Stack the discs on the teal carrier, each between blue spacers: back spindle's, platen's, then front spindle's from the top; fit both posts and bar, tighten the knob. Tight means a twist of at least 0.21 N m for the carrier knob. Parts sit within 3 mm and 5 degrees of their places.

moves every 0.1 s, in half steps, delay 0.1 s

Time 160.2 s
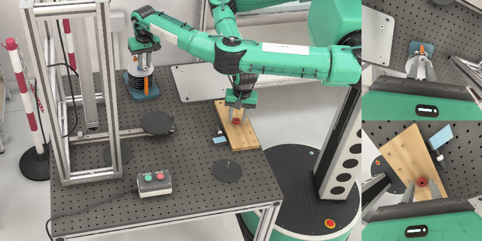C545 R564803548499600500400499510040e551734639 L476775589499600500407499464019e547711527

R500512500 L504514499
R500508498 L504514499
R502504500 L504516501
R502502500 L502516500
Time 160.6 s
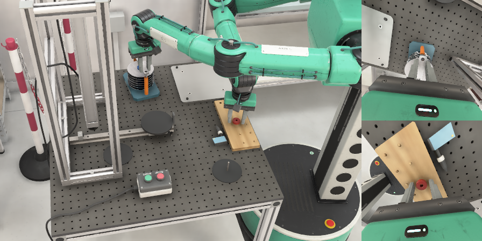C545 R563805548499600500400499510040e552735638 L476779589499600501407500464019e547714527

R502500500 L502514500e500506518
L502514498
L504510499
L504508499
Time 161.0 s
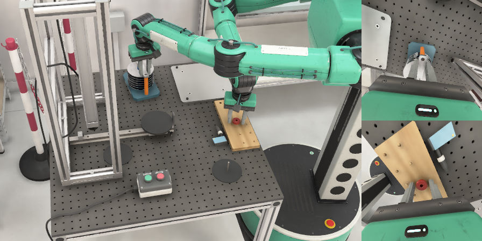C545 R563806548499600500400499510040e552735638 L476782589499600501407499464019e547715528

hold
hold
R502498500500502500493 L502500500500500500515
L502500500500500500511
